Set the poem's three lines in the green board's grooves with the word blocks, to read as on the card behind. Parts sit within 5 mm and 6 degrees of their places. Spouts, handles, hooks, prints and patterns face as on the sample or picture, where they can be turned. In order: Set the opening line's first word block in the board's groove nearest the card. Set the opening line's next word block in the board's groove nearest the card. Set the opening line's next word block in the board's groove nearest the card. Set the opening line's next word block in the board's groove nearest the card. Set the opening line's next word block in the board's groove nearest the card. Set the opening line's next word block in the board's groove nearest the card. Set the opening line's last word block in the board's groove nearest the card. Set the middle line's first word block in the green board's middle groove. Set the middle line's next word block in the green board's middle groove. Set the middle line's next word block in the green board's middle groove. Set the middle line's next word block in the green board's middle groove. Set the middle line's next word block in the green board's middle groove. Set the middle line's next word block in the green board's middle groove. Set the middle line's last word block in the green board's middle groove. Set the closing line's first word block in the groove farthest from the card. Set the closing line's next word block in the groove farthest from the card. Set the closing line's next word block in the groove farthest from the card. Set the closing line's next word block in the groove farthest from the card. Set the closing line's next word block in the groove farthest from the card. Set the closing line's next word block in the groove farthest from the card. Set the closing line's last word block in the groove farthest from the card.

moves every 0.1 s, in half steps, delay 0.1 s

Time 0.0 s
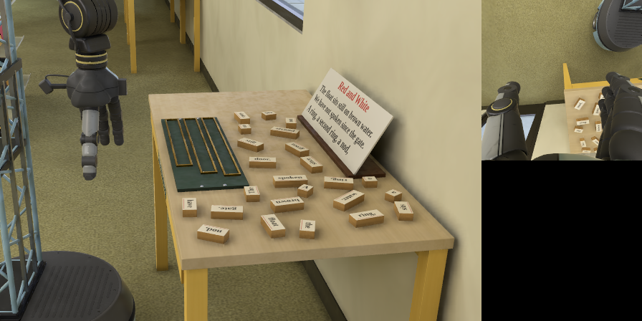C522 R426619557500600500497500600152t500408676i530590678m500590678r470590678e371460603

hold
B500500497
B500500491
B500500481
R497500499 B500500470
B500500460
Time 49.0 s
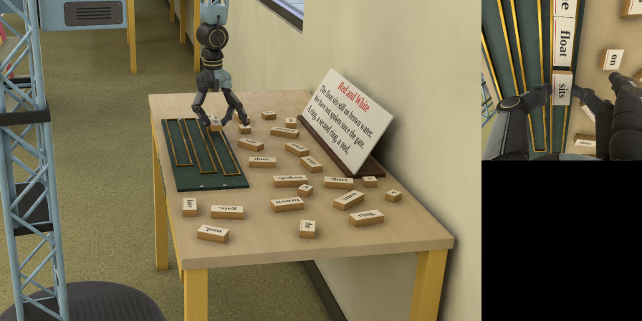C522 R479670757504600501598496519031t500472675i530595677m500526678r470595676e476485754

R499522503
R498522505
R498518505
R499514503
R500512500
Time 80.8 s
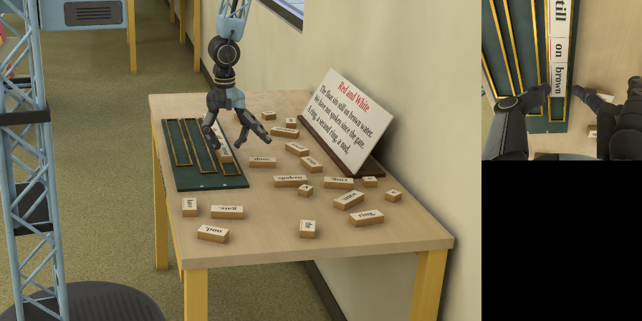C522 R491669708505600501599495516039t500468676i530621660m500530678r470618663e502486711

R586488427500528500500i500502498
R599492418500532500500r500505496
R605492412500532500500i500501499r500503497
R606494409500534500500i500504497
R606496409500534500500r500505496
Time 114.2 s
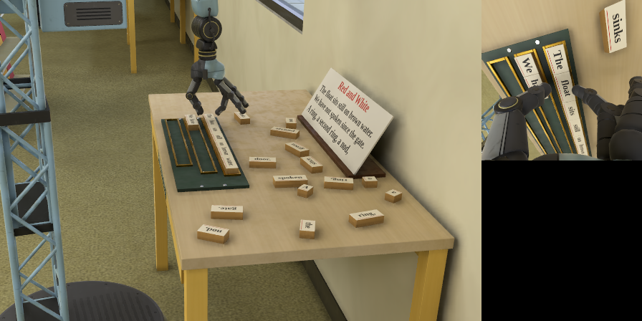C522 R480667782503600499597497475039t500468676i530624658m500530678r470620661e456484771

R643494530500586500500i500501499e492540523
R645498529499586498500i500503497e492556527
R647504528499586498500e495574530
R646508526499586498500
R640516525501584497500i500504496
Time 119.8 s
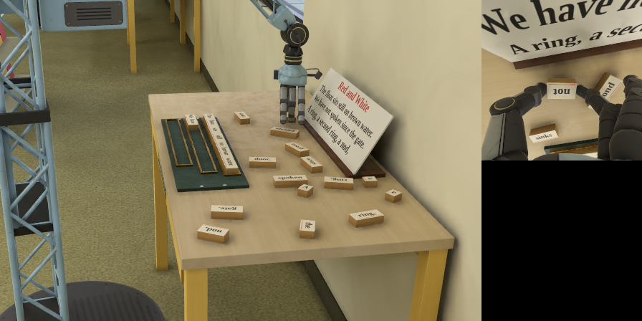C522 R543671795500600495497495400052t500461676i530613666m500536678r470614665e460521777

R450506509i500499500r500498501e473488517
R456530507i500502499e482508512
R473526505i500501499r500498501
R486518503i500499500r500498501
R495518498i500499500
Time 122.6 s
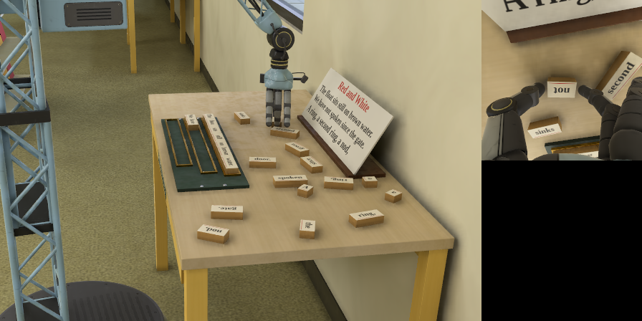C522 R533676796500600496498496400063t500456676i530623658m500542679r470624658e456523780

R497460499500492500500i500502498r500501499
R495462498500480500500
R489470501500464500500
R484482500500444500500
R479492500500424500500
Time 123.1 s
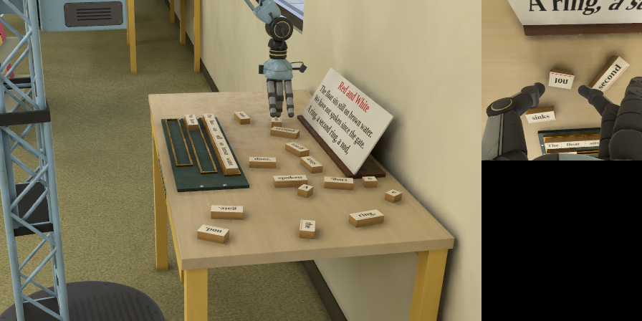C522 R531669797501600496516496401063t500456676i530622659m500542679r470625657e455515780

R478498498500412500500i500503497
R478498498500406500500e518468483
R480500497500404500500
R482498501500404500500
R484500500500406500500
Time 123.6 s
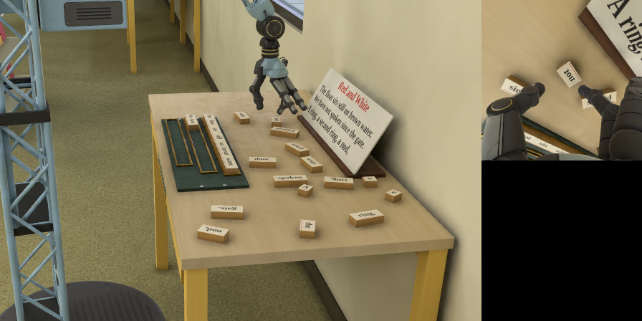C522 R525668796504600498587495450063t500456676i530622659m500542679r470625657e461504774

R487498500501406502500
R489500497499404503500
R492500498500404500500
R493500499500404500500
R496498497501406502500i500504496
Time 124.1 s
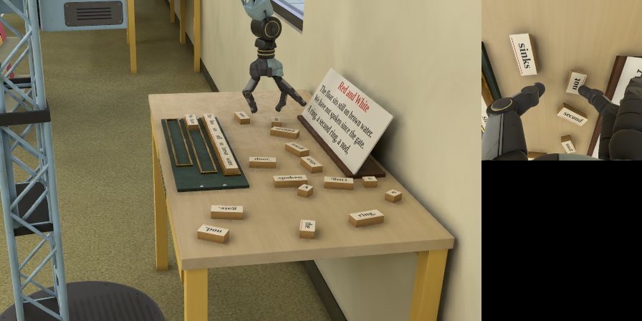C522 R523668796504600501594495533063t500456676i530622659m500542679r470625657e470499765

R501498497501406502500
R501500497501406502500
R502500499500404500500
R503500501500404500500
R507500501500404500500
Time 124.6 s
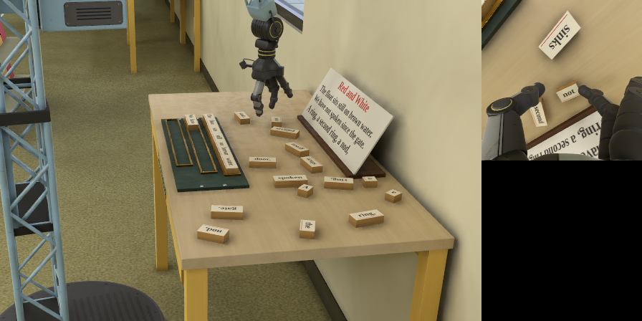C522 R523668796502600503537496593063t500456676i530622659m500542679r470625657e481498754

R509502500501406502500
R511504499501406502500
R512506498501406502500
R515506499500404500500e536524461
R516506500500404500500e532526462
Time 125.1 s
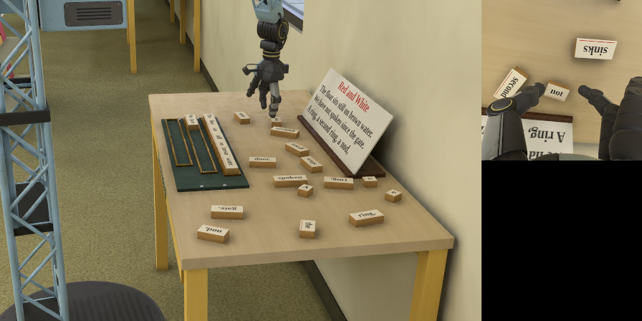C522 R525669796498600503462496592063t500456676i530622659m500542679r470625657e490501745

R516506500500406500500e534532461
R521506500501406502500e533530455
R523504501503408501500
R521504500500416500500
R519502501500432500500
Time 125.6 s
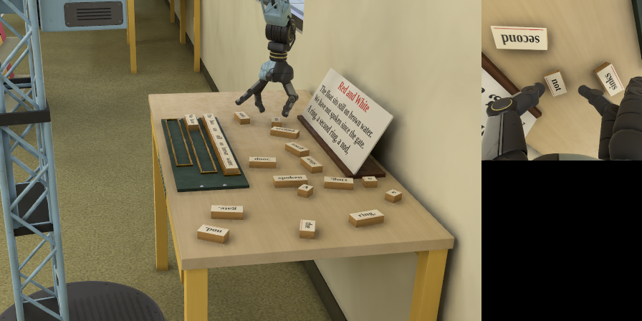C522 R530670796496600501406496533063t500456676i530622659m500542679r470625657e498509734

R512502501500452500500
R509502500502472499500
R503500501502488499500
hold
R500500500500500500500
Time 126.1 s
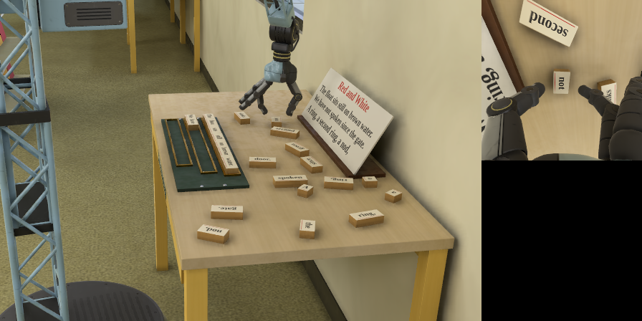C522 R533671796496600500400496502063t500456676i530622659m500542679r470625657e501513730

hold
hold
R499508498t500503500i500503498m500496500
R497518499t500505500m500494500
R497530499t500505500
R498534501t500505500m500494500
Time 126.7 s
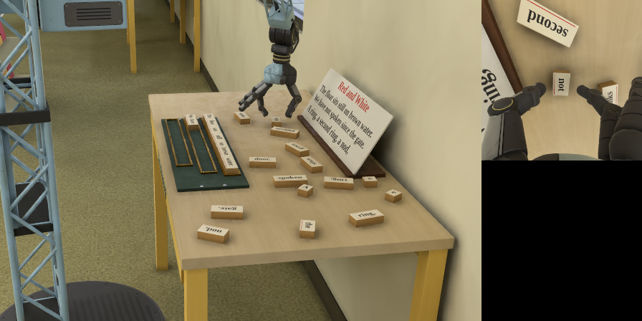C522 R532674796496600500400496502055t500459676i530624657m500538679r470625657e501516731

R500528500t500501500m500497499
R500518500t500504499i500496504m500494498r500496504
R499508498500500500500t500503500i500501500m500499500r500499500
R500502500t500503500i500498501m500496500r500498501
Rt500501500i500501499m500501500r500502498
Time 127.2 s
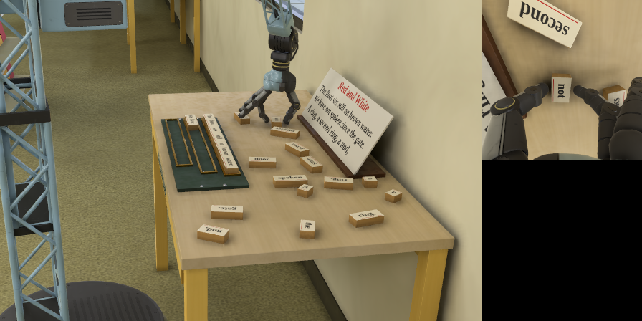C522 R532678796496600500400496502046t500463676i530623659m500533678r470622659e501520732

R502500499i500503497m500501500
Ri500505496
hold
Rt500503500i500502498m500497500
Rt500505500m500496500
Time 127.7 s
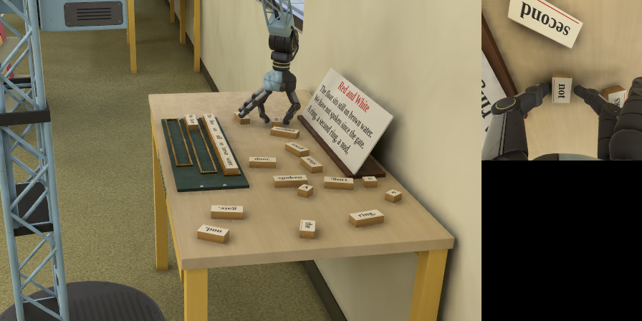C522 R532679796496600500400496502046t500464676i530625657m500533678r470624657e501520732

Rm500496500
Rt500505500m500496500
Rt500505500m500496500
Rm500496500
Rt500501500m500496500
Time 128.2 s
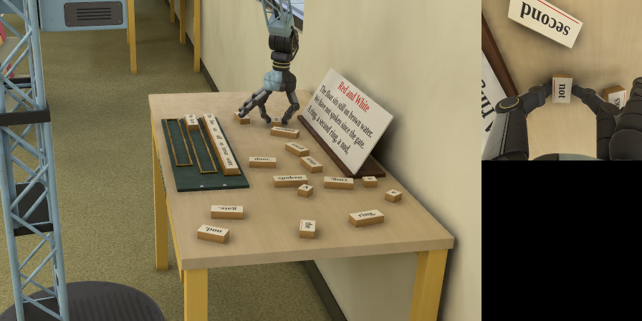C522 R532678796496600500400496502034t500471676i530625657m500528678r470624657e501520732

Rt500502499i500499501m500496499r500499501
Rt500505498i500494505m500491497r500494505
Rt500509498i500493506m500487496r500493506
R500496500t500508498i500492506m500488496r500492506
R500490500t500509498i500492506r500492506
R497480499500502500500i500492506m500488497r500492506
R494472497500506500500i500492505r500492505
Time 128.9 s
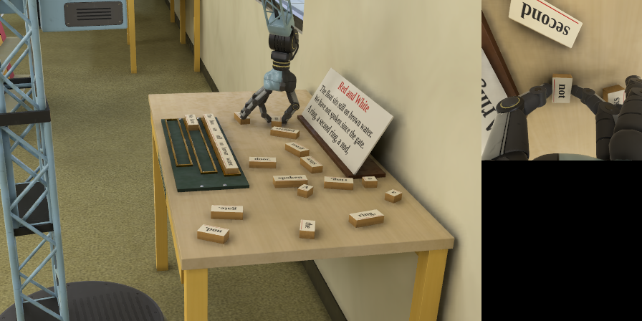C522 R532677796496600500400496502031t500472675i530614665m500526677r470614665e501518731

R484468491500520500500i500492505r500492505
R467470481500540500500i500492505m500487496r500492505
R448474476499560503500i500492505r500492505
R435482467499576503500i500492505r500492504
R426490463498588501500i500494503r500493503
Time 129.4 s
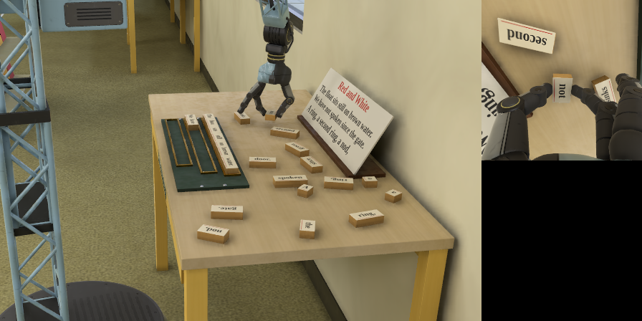C522 R525670792496600501406495534031t500472676i530602673m500526678r470602673e497504734

R419494459498594501500r500495502
R417494460498598501500r500496502
R418494458498600501500i500498501
R417494459498600501500
R417496459498598501500
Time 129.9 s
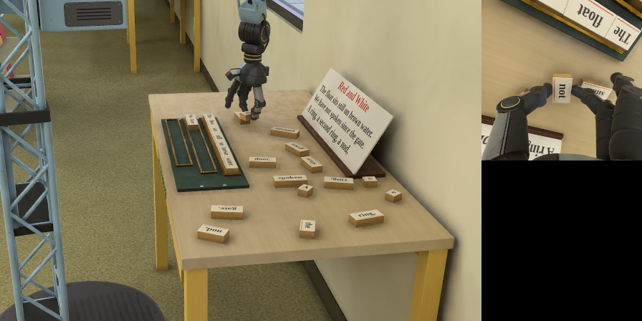C522 R504669782498600504465495594031t500472676i530597676m500526678r470595676e483490748

R417496459498598501500
R417498459497598499500
R417498459497598499500
R416500461498598501500
R417500460500598500500
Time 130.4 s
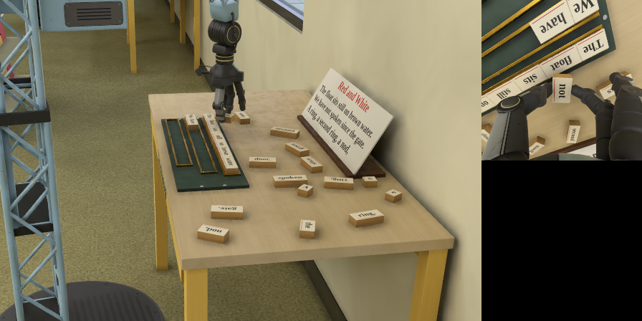C522 R483668772502600504550496586031t500472676i530596676m500526678r470594677e471484758

R419502459500596500500
R426500463498586501500
R438502470498570501500e507504496
R457500480498550501500e513504491
R476500488500530500500e511504492
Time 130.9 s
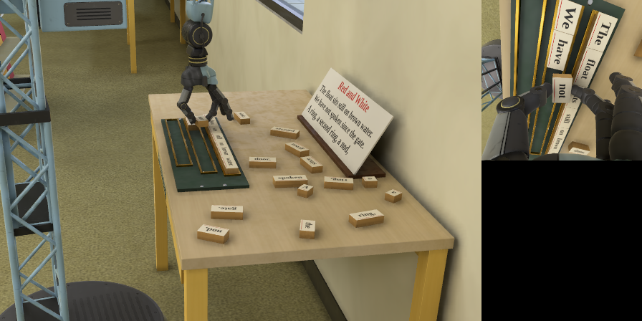C522 R466668764504600501594496533031t500472676i530596676m500526678r470594677e469484759

R488500495500514500500e504502495
Re502502499
Re500500500
Re500500500
R502500499e500500500
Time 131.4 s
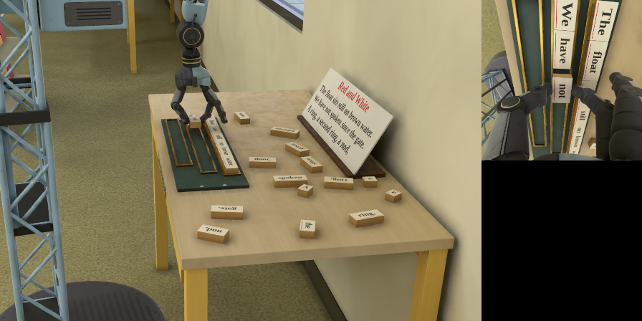C522 R462668762504600500598496519031t500472676i530596676m500526678r470594677e471484758

hold
R502500499500502500500
R500504500502502499500
R499508503503502501500e512510493
R499514503503500501500e518516491
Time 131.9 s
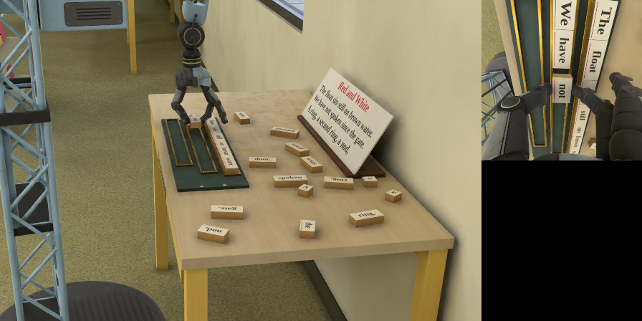C522 R462669762505600501598495518031t500472676i530596676m500526678r470594677e472485758

R497520504503500501500e514522497
R498522505e512524501
R498520505e508522502
R500518504e505520504
R499514503
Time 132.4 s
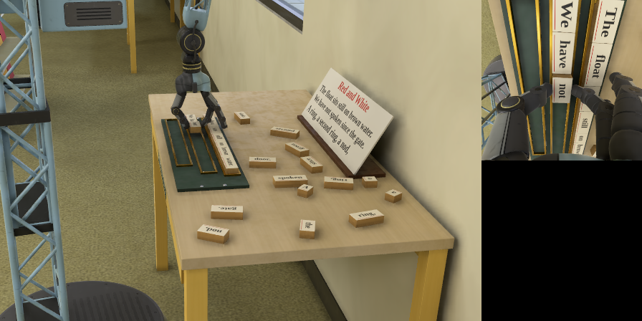C522 R462674763504600502598496518031t500472676i530596676m500526678r470594677e475491758

R499510503
R498510501
R500508500
hold
hold
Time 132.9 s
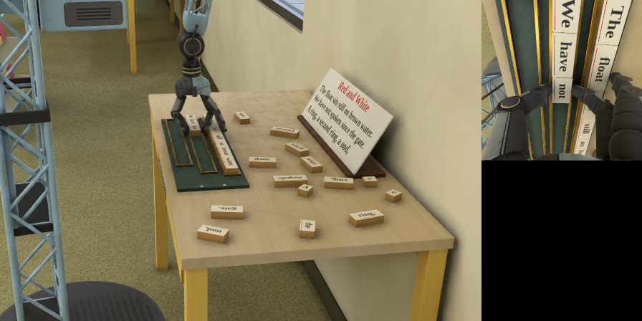C522 R462676764504600502598496518031t500472676i530596676m500526678r470594677e475493758

Rt500506498m500490497
Rt500502499m500496499
Rt500499500m500501500
hold
Rt500499500
Rt500499500m500501500
Rt500498500m500502500
Rt500498500
Rt500498500m500502500
R500494500t500499500m500503500
R500486500
R502478499i500504498r500504498
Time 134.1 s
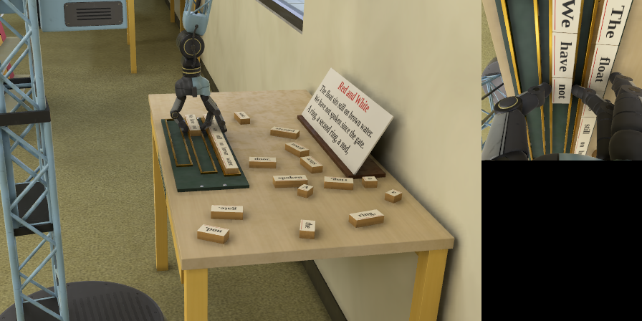C522 R462676764504600502598495518038t500468676i530596676m500530678r470594677e475492758

R503472496500498500500i500516491m500500501r500516491
R512468484500494500500i500517490r500517491
R523466467500486500500i500516490r500516490
R545474440500474500500i500514489r500514490
R566482415500462500500i500511491r500513490
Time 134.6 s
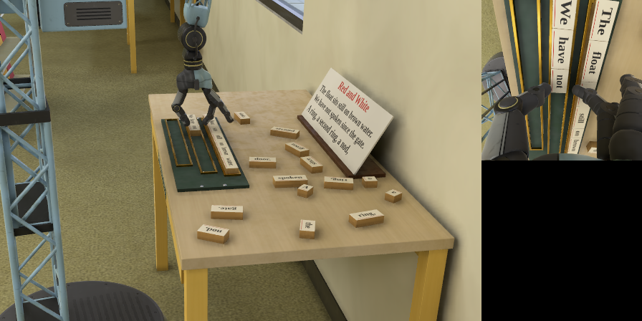C522 R464669761504600503597495523039t500468676i530612667m500530678r470611668e475485755

R582490395500452500500i500508493
R590492384500448500500r500505496
R591494378498446501500
R593494377498446501500
R594496379500446500500
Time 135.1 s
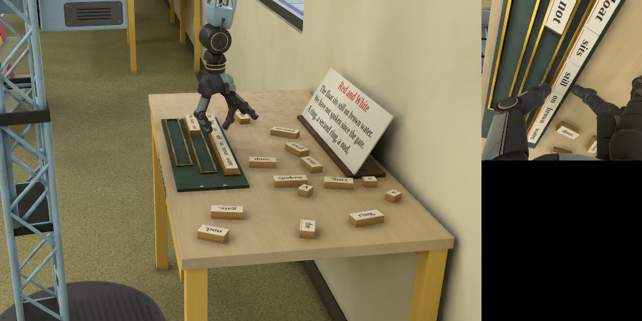C522 R487666732503600504577496564039t500468676i530624657m500530679r470624657e494481725

R593498377500446500500
R592502380499446498500
R590504384499448498500
R586508390499450498500
R585512391500452500500
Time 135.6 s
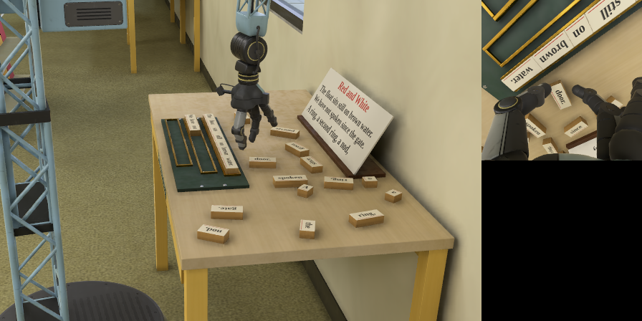C522 R510666701501600504538496592039t500468676i530624657m500530679r470624657e505482692

R582514395500454500500
R579514398502456499500
R573514404501458497500
R564512416499464498500
R551510434499472498500
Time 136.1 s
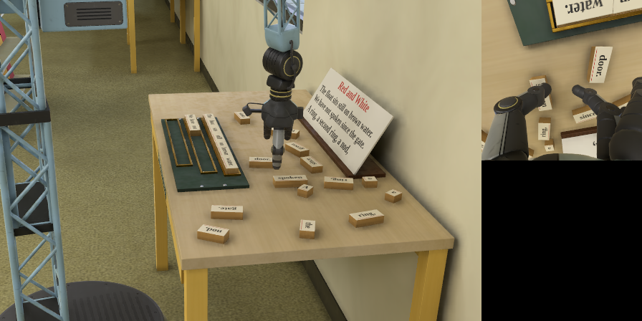C522 R530670675500600505498495600039t500468676i530624657m500530679r470624657e508488657

R531506461500482500500
R515502481
R504500495501498497500
R501500502
R501500502500500500500
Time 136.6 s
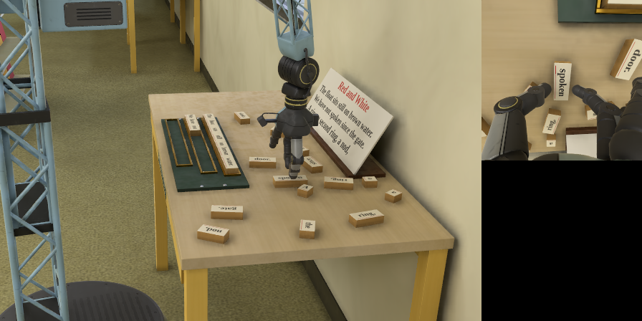C522 R535671667499600505487495599039t500468676i530624657m500530679r470624657e507491649

hold
hold
R497508504t500498500m500502499
R497518504t500496500m500504499
R499530503499498498500m500504500
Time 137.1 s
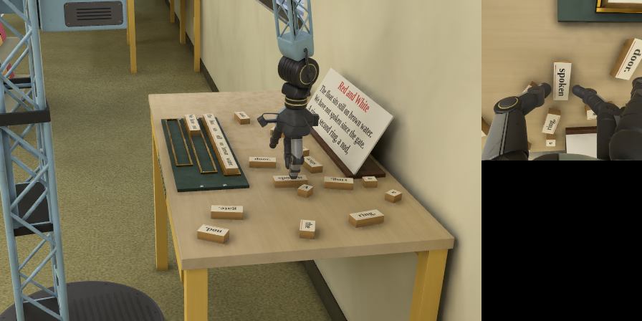C522 R536671668499600505487495599039t500468676i530624657m500530678r470624657e508491648

R500532500
R498528501
R498518501
R500510500
R500502500
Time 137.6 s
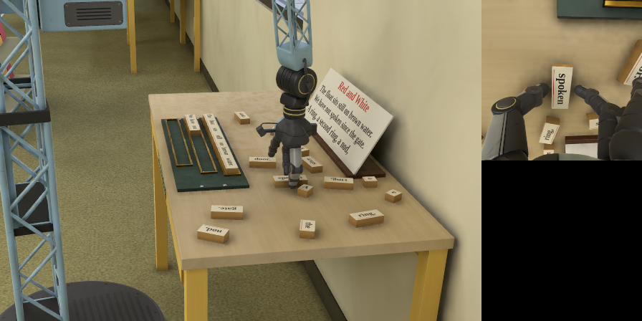C522 R535678668500600504486496599047t500464676i530624657m500534678r470624657e510497651

hold
hold
Rt500501500m500498500
Rt500505500m500495500
Rm500495500
Rt500505500m500495500
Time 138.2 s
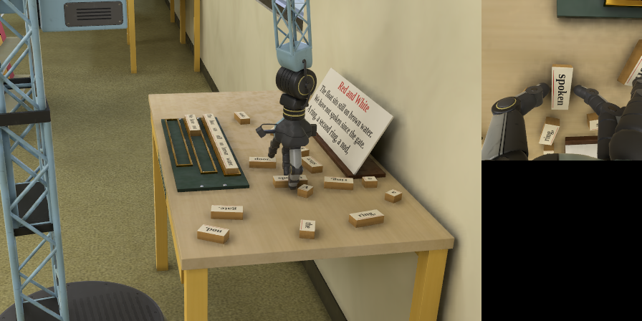C522 R535678668500600504486496599042t500466676i530624657m500531678r470624657e510497652

Rt500504500m500495500
Rt500504500m500495500
Rt500504500m500495500
Rt500502499i500500501m500495498r500499501
Rt500505498i500495505m500491496r500494505
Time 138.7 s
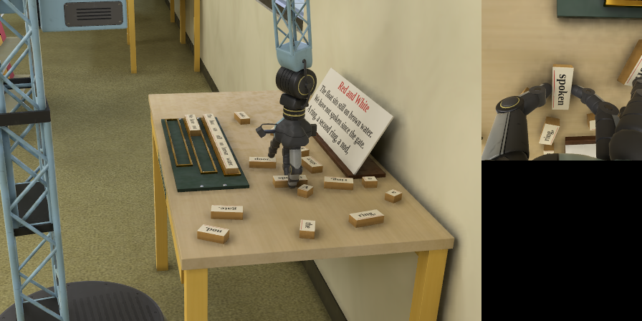C522 R535678668500600504486496599033t500471676i530625657m500526679r470624657e510497652

Rt500508497i500493506m500487495r500493506
Ri500491508r500492506
R502494499i500492506m500488497r500492506
R500486500500502500500t500508498i500492506r500492506
R496476505500504500500i500492505r500492505
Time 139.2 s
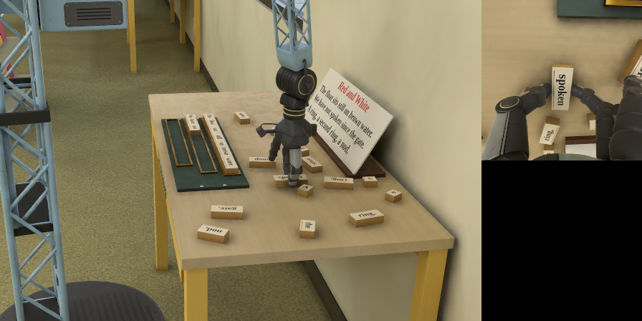C522 R535677668500600504486496599031t500471675i530613666m500525678r470613666e510496651

R488470511500508500500i500492505r500492505
R470468529500516500500i500493504r500492505
R454470550500528500500i500493504r500492505
R434478572501540502500i500493504r500492504
R425486584499548503500
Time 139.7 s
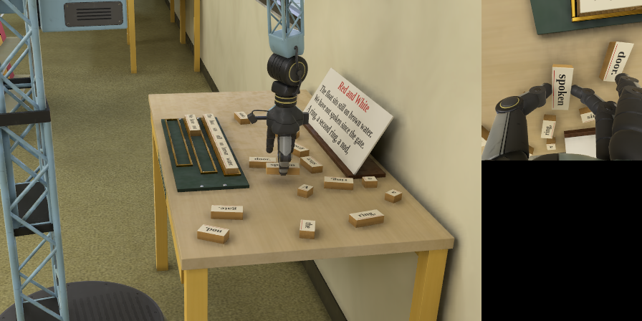C522 R527670677501600505506495600031t500471675i530602673m500525678r470600674e508487665

R415492591499552503500
R413492596498554501500i500498501r500496501
R408492599500554500500
R406494600500556500500
R406496600498558501500e471498615
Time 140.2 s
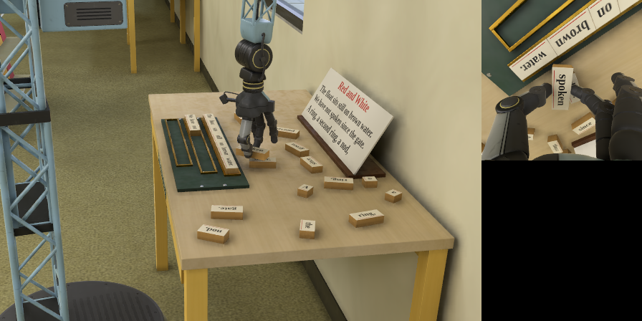C522 R504668702502600504552495585031t500471675i530599675m500525678r470594676e504484700

R407496602499558503500e466500609
R404496604501558502500e462502607
R402498605500558500500e457504607
R406500600500556500500e457508598
R409502597501556502500e455510590
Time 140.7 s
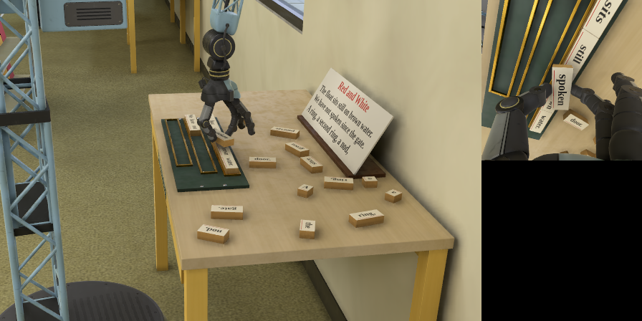C522 R480668728504600502587496548031t500471675i530598675m500525678r470594676e494484728

R423500584501548502500e460508574
R437500568500538500500e466508559
R458500545500526500500
R477500524500514500500
R492500511
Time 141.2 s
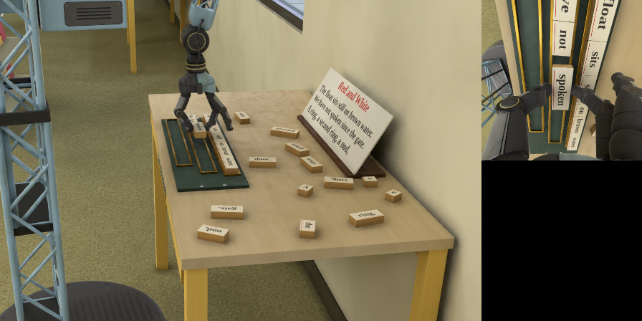C522 R467668743504600501598496520031t500471675i530598675m500525678r470594676e487486741

R497500504503502501500
hold
hold
hold
hold
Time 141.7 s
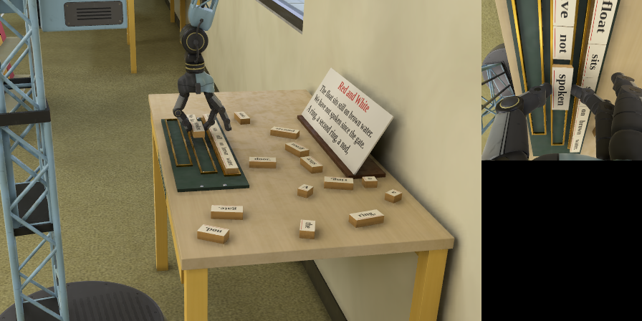C522 R466668744504600502598496518031t500471675i530598675m500525678r470594676e487486741

R500506500
R501514502497498499500
R500520504
R498522505
R497522504
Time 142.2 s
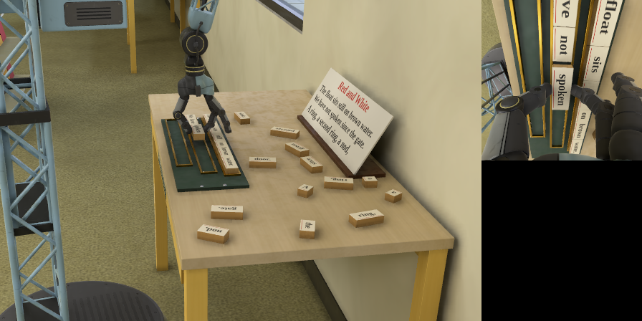C522 R466672744504600500598496519031t500471675i530598675m500525678r470594676e486489744

R500518504
R498516505
R499514503
R500510500
R500508500
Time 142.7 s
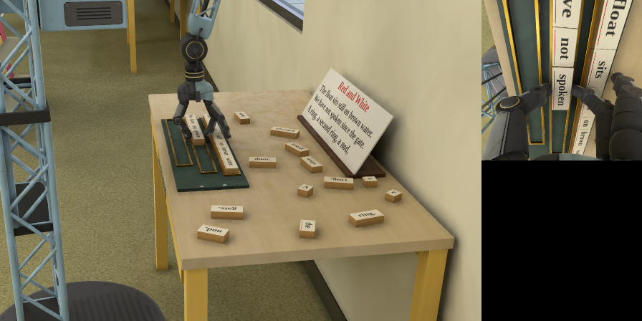C522 R466676745504600500598496519031t500471675i530598675m500526678r470594676e487494745

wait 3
Rt500506498i500499500m500490497
Rt500502499m500497499
Rt500499500i500501500m500501500
Ri500501500
Rt500499500m500501500
Rt500499500
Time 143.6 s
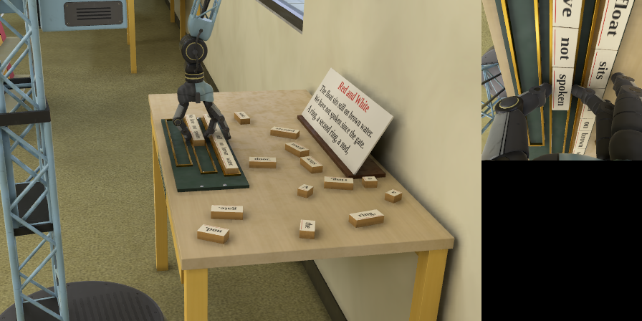C522 R465676745504600500598496519035t500469675i530599675m500528678r470594676e487494745

Rt500498500i500503498m500502500r500504498
Rt500498500m500503500
hold
R502494499t500499500m500503500
R502486499t500501500m500503500
R502476499
R502470499500498500500t500501500i500510494r500511495
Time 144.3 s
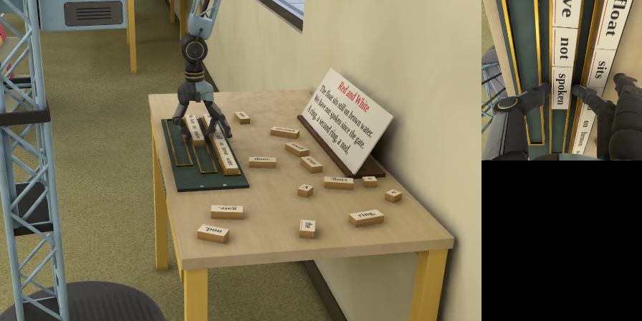C522 R466675745504600500598496519039t500468675i530602673m500531678r470598674e487492745

R512468493500486500500t500499500i500516490m500499500r500514492
R525470487500472500500i500516489m500499500r500519488
R546476475500452500500i500512490r500516489
R563484466500434500500i500508493r500512491
R579490460501418502500i500506495r500507495
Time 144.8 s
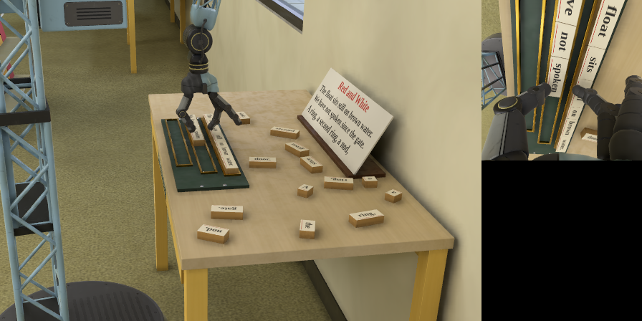C522 R472667742504600502590495543039t500468675i530620661m500530678r470620661e486483740

R586492456500410500500
R589494455500408500500
R589494455500408500500
R591496454500408500500
R590496452500408500500
